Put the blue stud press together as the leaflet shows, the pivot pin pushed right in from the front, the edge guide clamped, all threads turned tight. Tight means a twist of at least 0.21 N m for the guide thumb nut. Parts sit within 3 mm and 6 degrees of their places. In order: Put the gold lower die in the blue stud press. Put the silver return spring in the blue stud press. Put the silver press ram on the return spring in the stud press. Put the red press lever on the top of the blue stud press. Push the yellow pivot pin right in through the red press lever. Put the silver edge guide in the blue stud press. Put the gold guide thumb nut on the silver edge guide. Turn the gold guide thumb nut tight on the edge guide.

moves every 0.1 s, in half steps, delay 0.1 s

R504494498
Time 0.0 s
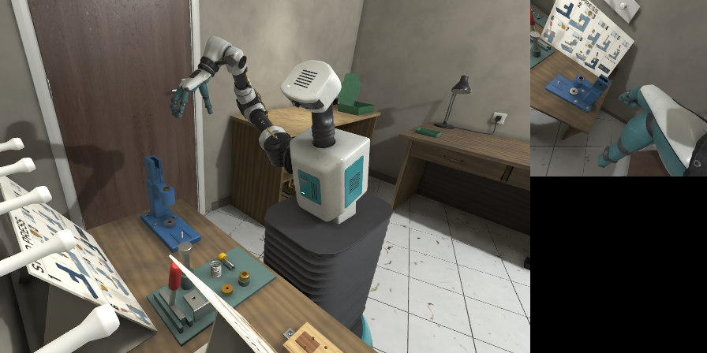C525 R439553482500600500425500434096t515488623i521606624m504606625r487607622l472604602e483556554

B499503500
B498509499
B495519497
B493529496
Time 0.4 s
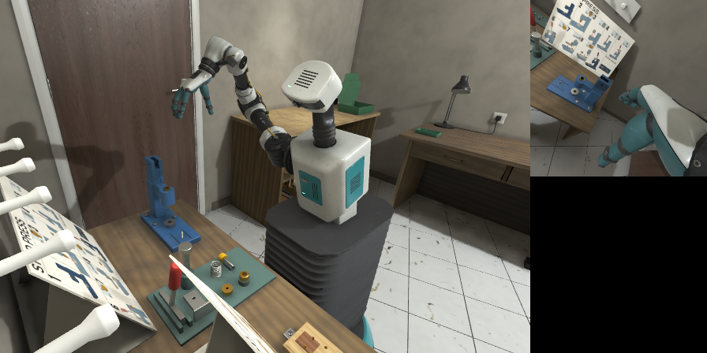C525 R441553482501600500425500434096t515488623i521606624m504606625r487607622l472604602e485556553

B490538495
B488546494
B486554493
B485559492
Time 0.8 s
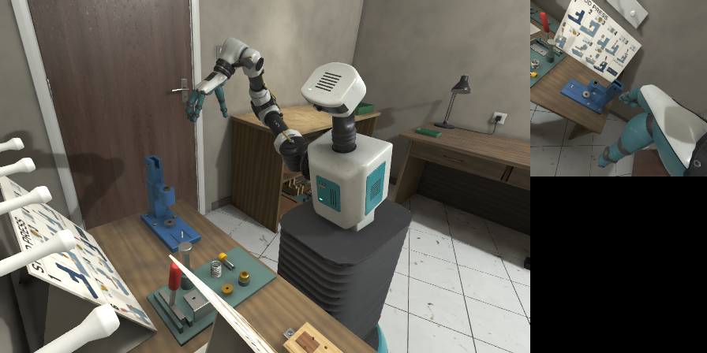C525 R456553474500600500424500435096t515488623i521606624m504606625r487607622l472604602e499556546

B484564491
B484567491
B483569491
B483568491
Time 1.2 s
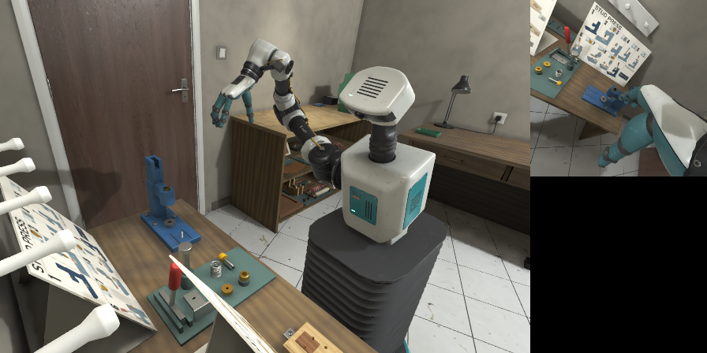C525 R479553460500600500422500437096t515488623i521606624m504606625r487607622l472604602e523556532

B483568491
B484566491
B485561492
B486557493
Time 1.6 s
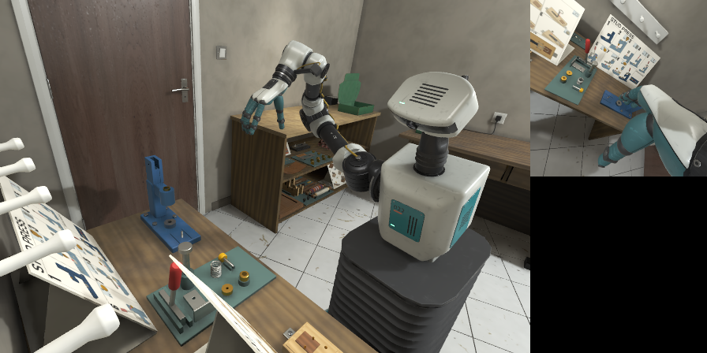C525 R502552446500600500421500439096t515488623i521606624m504606625r487607622l472604602e547556517

B487549494
B489541494
B491533495
B494524497
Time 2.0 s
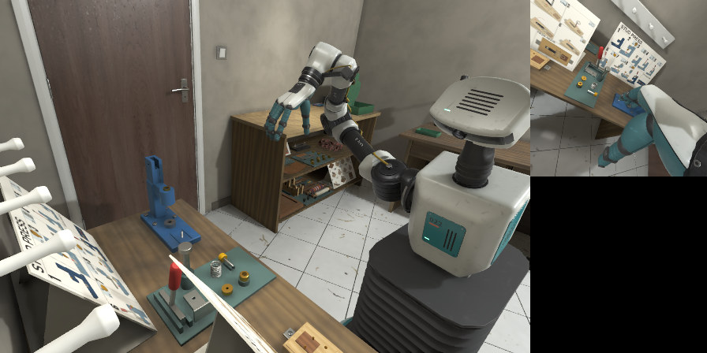C525 R518552436500600500420500440096t515488623i521606624m504606625r487607622l472604602e566557505

B497514499
hold
hold
hold
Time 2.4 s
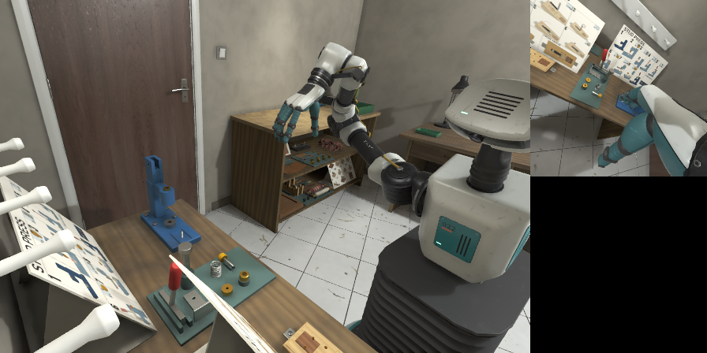C525 R522552433500600500419500441096t515488623i521606624m504606625r487607622l472604602e571557501

hold
hold
hold
hold
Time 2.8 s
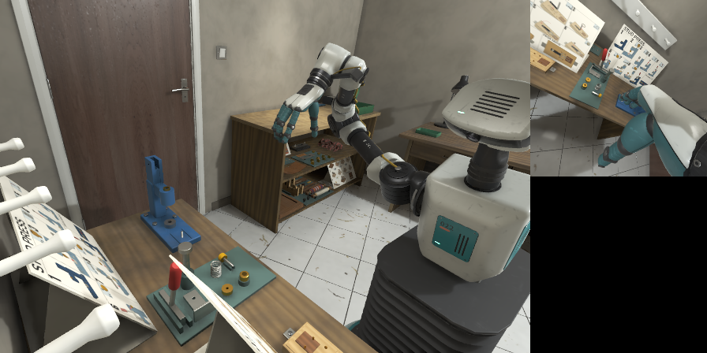C525 R522553433500600500420500441096t515488623i521606624m504606625r487607622l472604602e572556501

hold
R503492499e491504500
R507482499e493496501
R507470499499500502500e494484504
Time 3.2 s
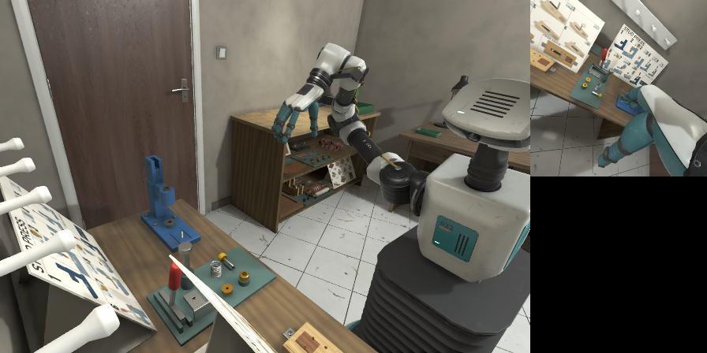C525 R522552433500600500420500441096t515488623i521606624m504606625r487607622l472604602e572556501

R507456499e491470504
R505446498e504450506
R505436498e527422509
R505436498e532416507
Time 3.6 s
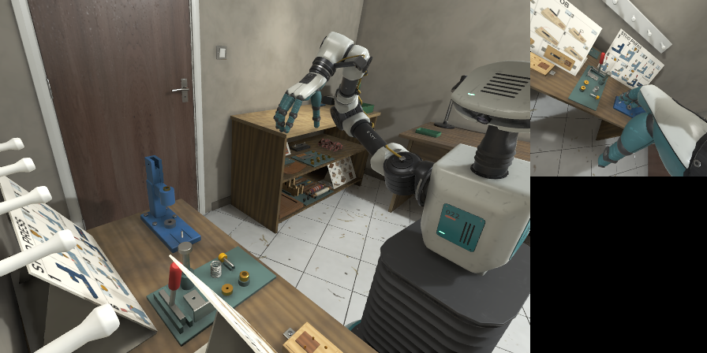C525 R523544434500600499420499441096t515488623i521606624m504606625r487607622l472604602e574549502

R504442497e512436506
R502448496e495454506
R500448496e499448506
R500448496e504444506
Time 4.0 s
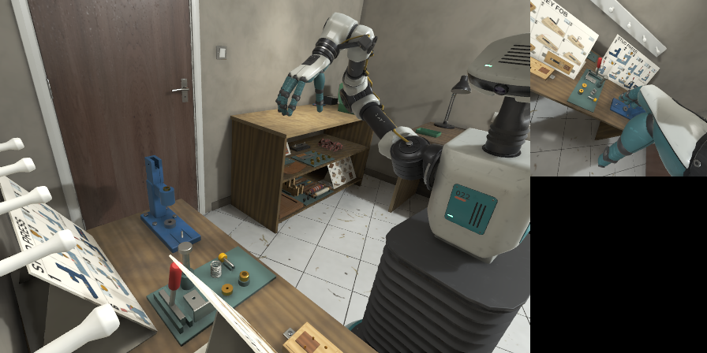C525 R523533434500600499420499441096t515488623i521606624m504606625r487607622l472604602e580533504

R502446496e504446506
R502448496e496454507
R502450496e495456506
R501450494e500448504
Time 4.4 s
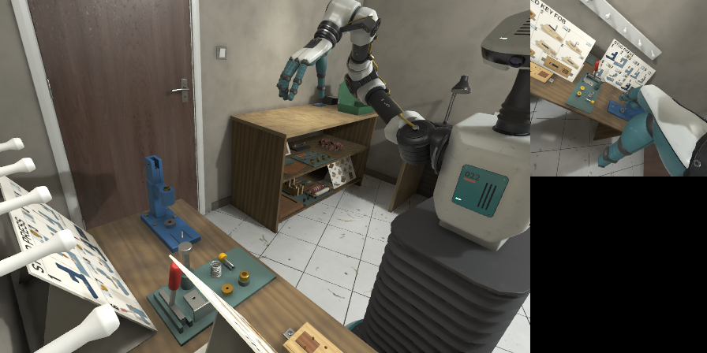C525 R523524434500600499420499441096t515488623i521606624m504606625r487607622l472604602e582520505

R501450494e503444504
R500448496e507440504
R500450496e505444503
R498452495e501450503
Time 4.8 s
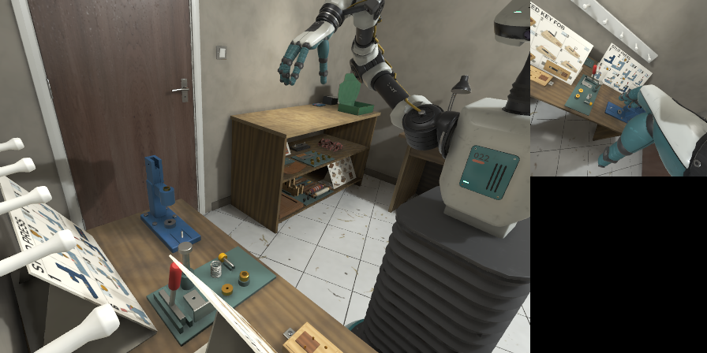C525 R523514434500600500419500441096t515488623i521606624m504606625r487607622l472604602e585507505

R498460495e490462506
R498466495500500500500e478480507
R498480495e474496507
Re480504503
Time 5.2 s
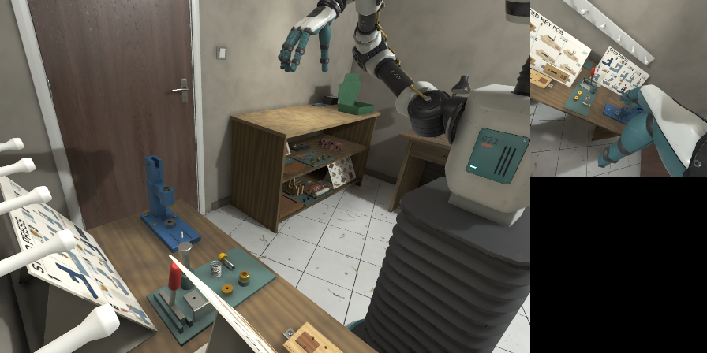C525 R523507434500600499420500441096t515488623i521606624m504606625r487607622l472604602e585497506

Re487510503
hold
hold
hold
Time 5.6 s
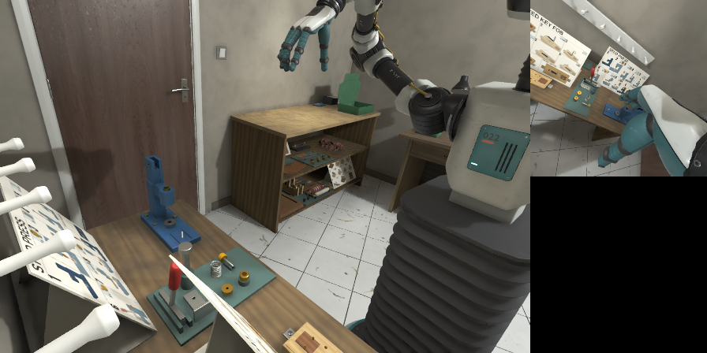C525 R522508433500600500420500441096t515488623i521606624m504606625r487607622l472604602e583497506

R498496495
R492498494
R485504490
R477508488500502500500
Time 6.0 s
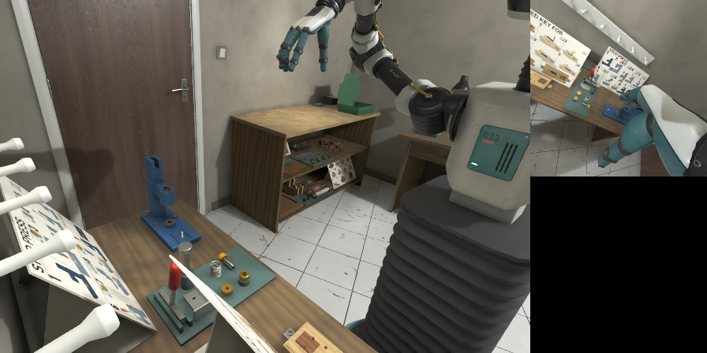C525 R521508433500600499420500441096t515488623i521606624m504606625r487607622l472604602e583497506

R470514484499502502500e455532495
R464520482499502502500e446542495
R457526478497502501500e440550490
R452532475496504503500e440550485
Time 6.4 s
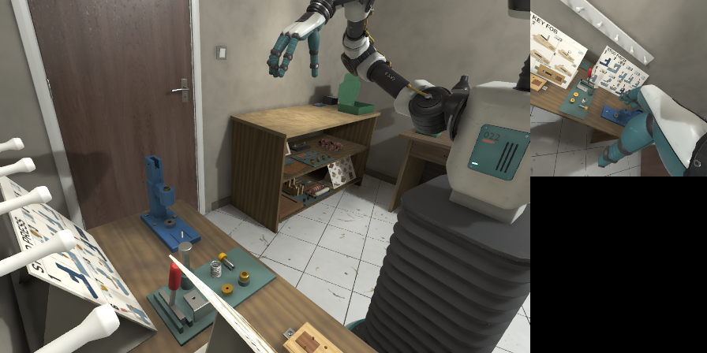C525 R515512431499600499419499442096t515488623i521606624m504606625r487607622l472604602e576501505

R449536472496504503500e441558483
R448542471496506503500e440564481
R445548467495508502500e442572477
R442558464493508501500e442586473
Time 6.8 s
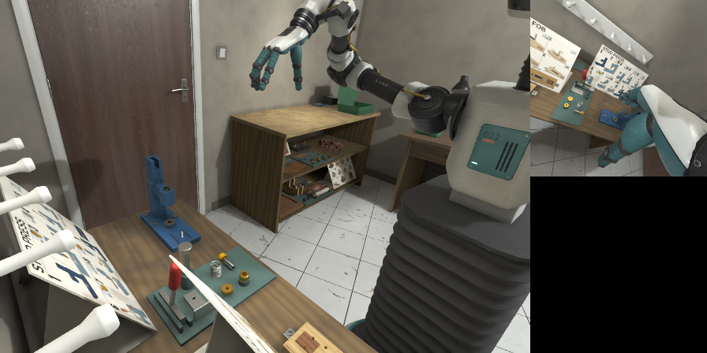C525 R504521426498600496417496445096t515488623i521606624m504606625r487607622l472604602e565510502

R445564463492508503500e442588468
R446570461490510502500e448594465
R451576459491514500500e457602465
R457580462489516499500e467598459
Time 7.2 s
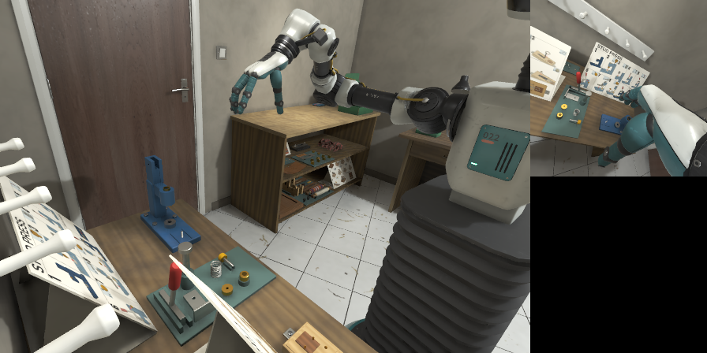C525 R493535420498599490413493450096t515488623i521606624m504606625r487607622l472604602e554528497

R461586462489516499500
R467594463489518499500
R474590467489520499500
R482594469490520497500
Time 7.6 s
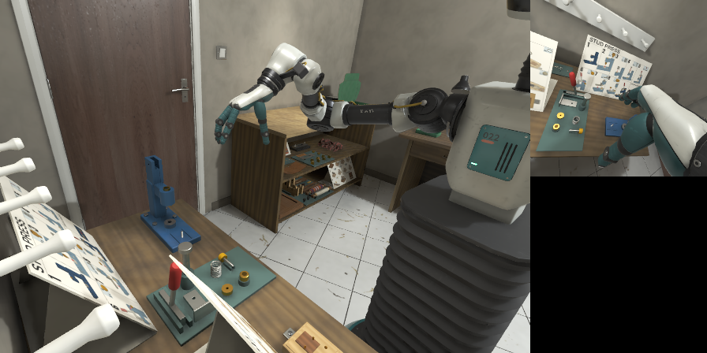C525 R485554413497598482408491462096t515488623i521606624m504606625r487607622l472604602e549549488

R490594472491520495500
R498594474489522495500
R503592477491524495500
R509590482492524494500
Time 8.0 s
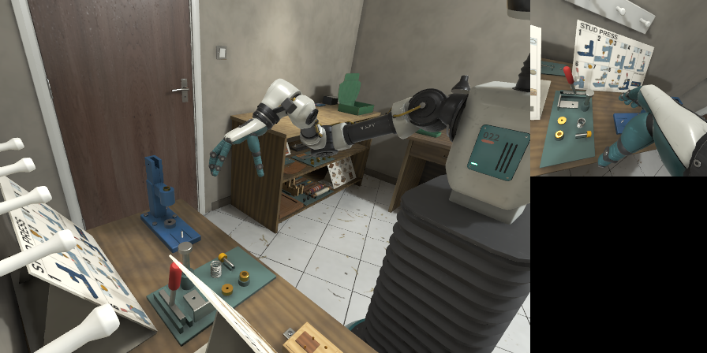C525 R482573407497597475403492477096t515488623i521606624m504606625r487607622l472604602e551569479

R514584485494522495500
R519580489496522495500
R522572491496520495500
R524564492496518494500
